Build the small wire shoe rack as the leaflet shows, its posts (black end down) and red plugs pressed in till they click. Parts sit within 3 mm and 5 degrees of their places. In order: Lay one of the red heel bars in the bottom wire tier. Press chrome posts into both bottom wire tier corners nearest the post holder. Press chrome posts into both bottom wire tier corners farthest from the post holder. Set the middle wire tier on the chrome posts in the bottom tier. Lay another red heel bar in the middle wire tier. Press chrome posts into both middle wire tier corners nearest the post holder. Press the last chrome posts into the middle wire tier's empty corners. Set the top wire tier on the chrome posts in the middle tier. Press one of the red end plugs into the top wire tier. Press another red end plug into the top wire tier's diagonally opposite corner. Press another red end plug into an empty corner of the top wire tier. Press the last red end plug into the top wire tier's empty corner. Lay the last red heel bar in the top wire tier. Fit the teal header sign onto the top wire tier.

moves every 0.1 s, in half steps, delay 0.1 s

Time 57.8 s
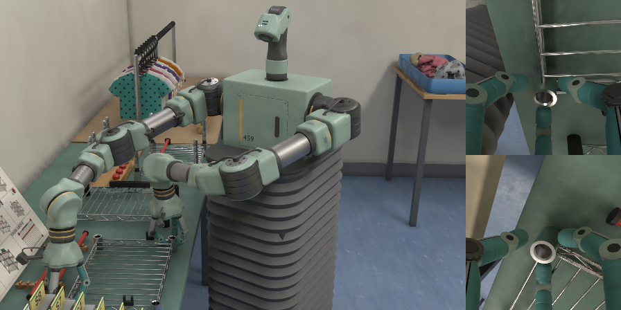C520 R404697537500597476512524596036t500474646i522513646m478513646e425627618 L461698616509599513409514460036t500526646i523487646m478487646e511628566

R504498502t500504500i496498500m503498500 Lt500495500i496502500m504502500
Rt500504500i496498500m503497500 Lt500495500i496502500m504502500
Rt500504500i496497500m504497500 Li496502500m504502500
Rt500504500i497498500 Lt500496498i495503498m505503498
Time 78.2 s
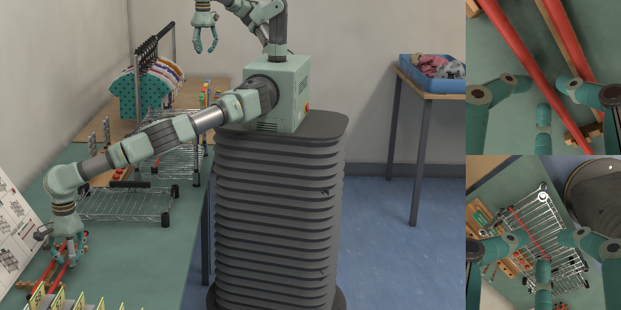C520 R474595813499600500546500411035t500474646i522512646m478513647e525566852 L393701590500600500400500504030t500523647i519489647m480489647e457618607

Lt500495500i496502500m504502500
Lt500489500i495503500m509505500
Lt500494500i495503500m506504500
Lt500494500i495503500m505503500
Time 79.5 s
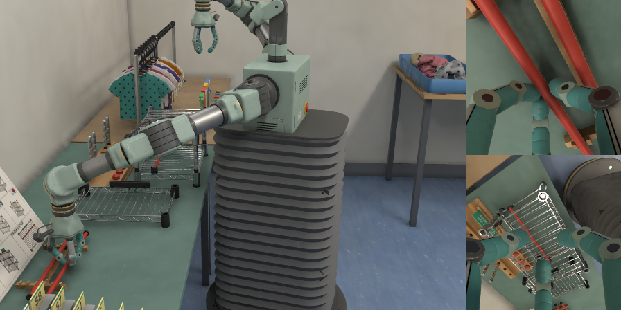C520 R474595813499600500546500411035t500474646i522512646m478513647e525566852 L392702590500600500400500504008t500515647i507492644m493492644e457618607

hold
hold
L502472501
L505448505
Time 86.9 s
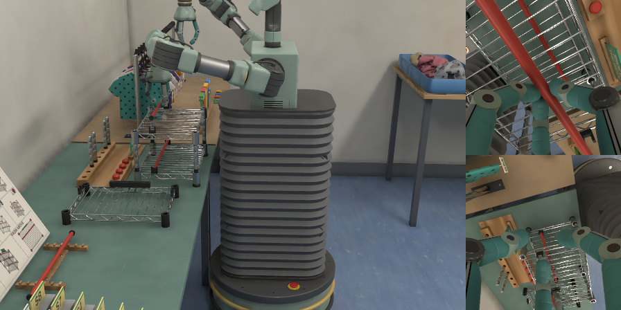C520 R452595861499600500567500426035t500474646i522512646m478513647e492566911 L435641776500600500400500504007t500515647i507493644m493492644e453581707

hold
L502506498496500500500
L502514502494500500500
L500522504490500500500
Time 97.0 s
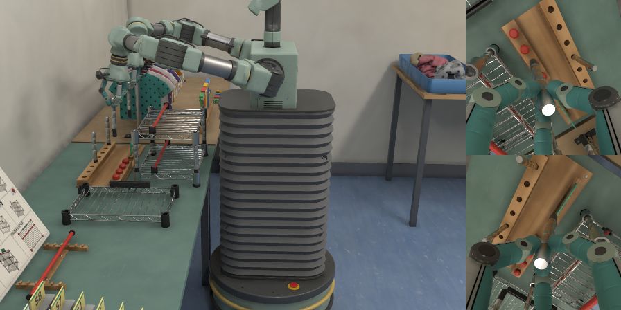C520 R400631813480598501598520496009t500488645i512507645m489506645e454584868 L397632749480598501402480504010t500513645i511494645m489493645e458577698

R602408496 L598408458500500494500
R584422496 L582422464
R564442498 L564440474
R538464500 L538464486
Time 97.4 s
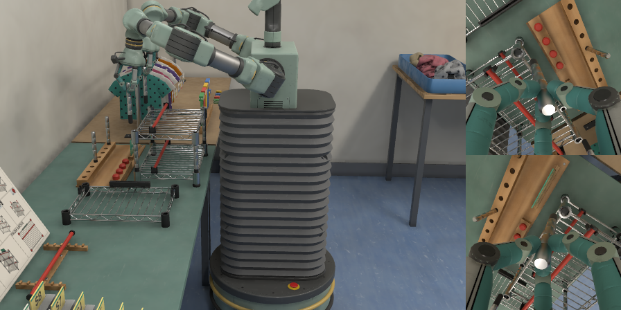C520 R418615812482598501598518496009t500488645i512507645m489506645e460572873 L414615742482598501402482504009t500513645i511494645m489493645e470567687

L518482494
R506494502500500498500
R502498502
hold
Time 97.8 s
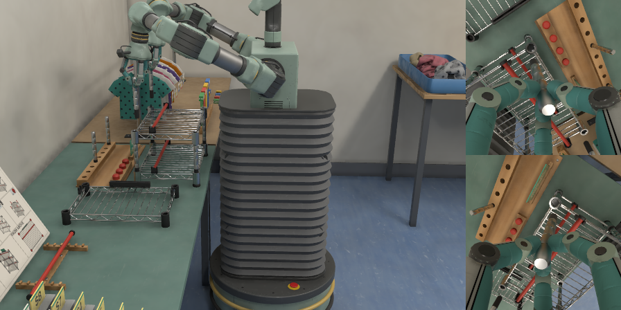C520 R421612812483599501598517496009t500488645i512507645m489506645e461570873 L417612740483599501401483504009t500513645i511494645m489493645e471566686

L504496502
hold
hold
R500498502i474485480m526488482 L502496504
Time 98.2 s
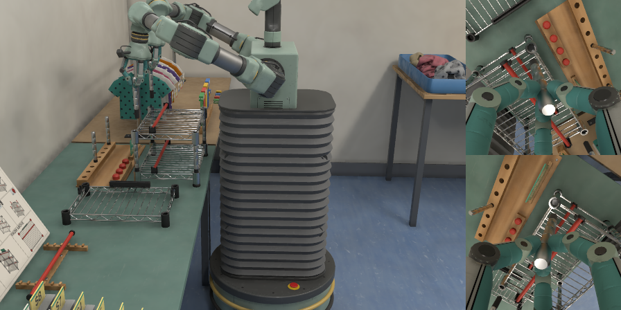C520 R421612812483599501599517496009t500488645i512507645m489506645e461570873 L418612740483599501401483504009t500513645i511494645m489493645e471566686

hold
hold
hold
hold
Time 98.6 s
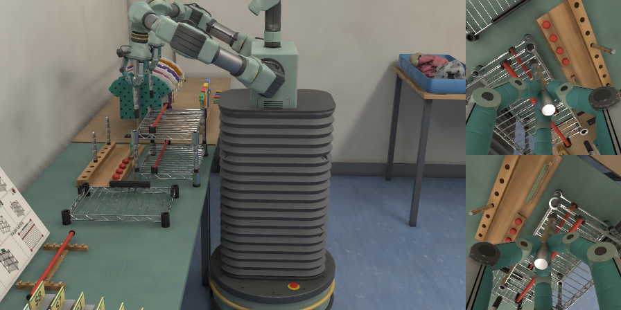C520 R420613812483599501599517496009t500488645i512507645m489506645e461570873 L417612741483599501401483504009t500513645i511494645m489493645e471566686

R500514508 L500514494
R496530516500500502500 L496530484500500502500
R494544524 L494546476500500504500
R492546524 L494548476
R496540518 L496540482
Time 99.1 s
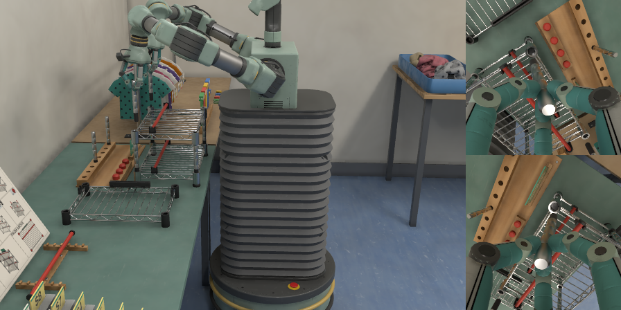C520 R420616814483598501598517496009t500488645i512507645m489506645e460573875 L417616739483598501402483504009t500513645i511494645m489493645e471568684

R500532510500500502500 L500532492
R502524504 L502524498
R504520502 L504520502
R504512502 L502512502
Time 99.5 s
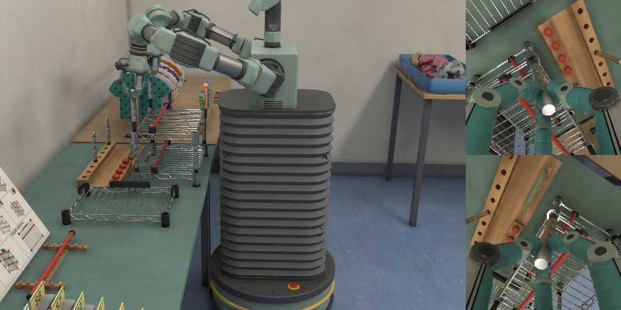C520 R419623816482598501598518496009t500488645i512507645m489506645e459578878 L416623736482598501402482504009t500513645i511494645m489493645e471573681

L502506502i476512483
hold
R502498500
hold
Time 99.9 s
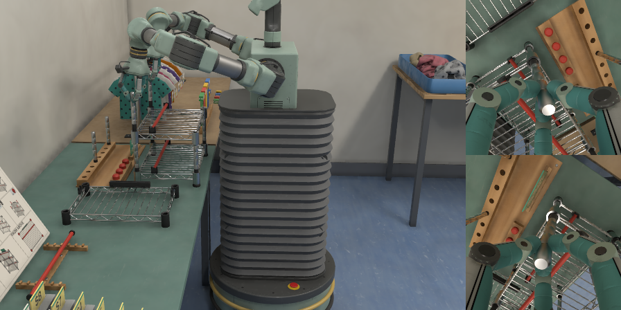C520 R419625816482598501598518496009t500488645i512507645m489506645e459579878 L416625736482598501402482504010t500513645i511494645m488493645e471574681

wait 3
L502496500
hold
hold
R502500502t500523485i469483474m530485476 L502500500t500477484i472515477m528518476
R502508502t500531476i461478459m538480462 L502510502t500468476i463520463m537523462
R502520502t500532475i460477457m539479460 L502520502t500467474i462521461m538524459
R502530502 L502528502
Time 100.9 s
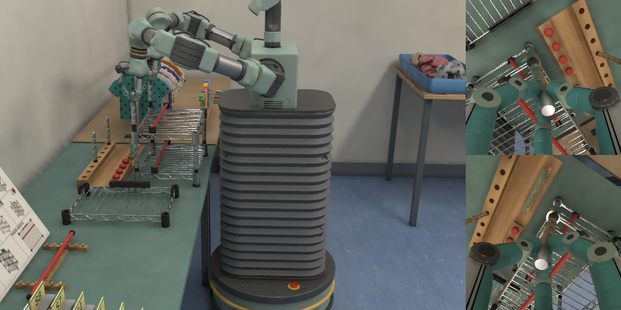C520 R419625816482598501598518496009t500489645i512507645m489506645e459579878 L416625736482598501402482504009t500512645i510494644m489493645e471574681

R502532502 L502532500
R502530502 L502530500
R504532502 L502530500
L498532500t500468475i463522461m539522460
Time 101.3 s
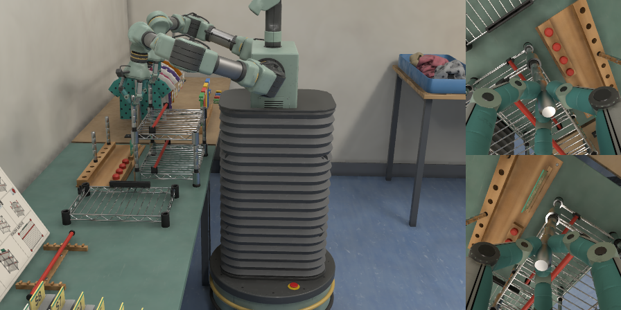C520 R419628816481598501598519496008t500489645i512507644m489505644e458582879 L416628736480598501402480504008t500512644i510494644m488494644e470576680

R498532500t500533474i461478460m538479460 L496532498
hold
hold
R500530502500500496500
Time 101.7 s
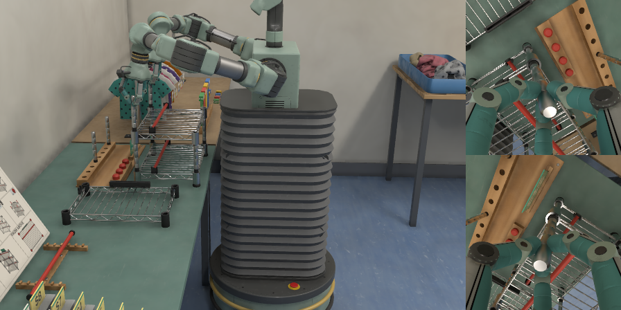C520 R419629816480598501598520496008t500489644i512506644m490505643e458582878 L416629736480598502402480504008t500513644i510495643m489494644e470577680

hold
hold
R500524502t500526482i468483474m531484474 L500524500t500474483i470517474m531518474
R500518502t500510495i487493493m512494493 L500520500t500490495i488507493m512507493
R500516502t500499500i500500501m500500501 L500516500t500501500i500500501m500500501
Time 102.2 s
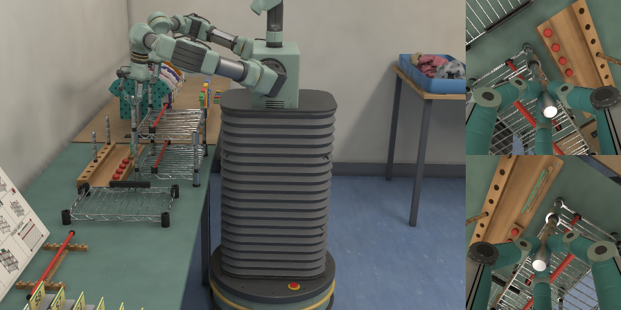C520 R419629816480598501598520496008t500488645i512505644m490504643e458582879 L416629736480598502402480504008t500513644i510495643m489494644e470577680

R500514500t500499499i501501500m499501500 L500514500t500501500i501499500m499499500
Rt500498499i502502500m498502500 Lt500502499i502498500m498498500
Rt500497500i502502500m497503500 Lt500503500i502498500m498498500
Rt500494501i504504501m495505501 Lt500502500
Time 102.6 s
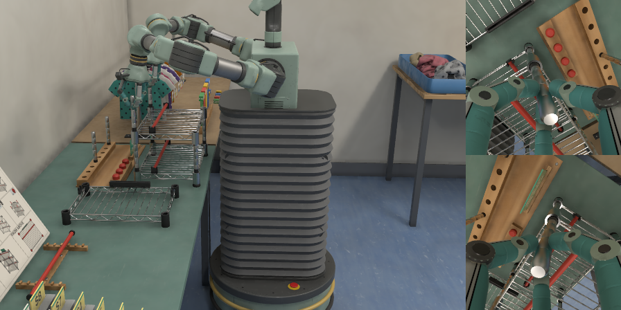C520 R418631816482598501598518496015t500485644i516507644m487505644e458583879 L415631736482598501402482504015t500516644i513493644m485492644e470577680

Rt500494502i505505502m494506503 Lt500501500i501499500m499500500
Ri503503502
Lt500502501i503498501m498499501
R502490502t500499500 L502490502t500504502i504497502m497498502
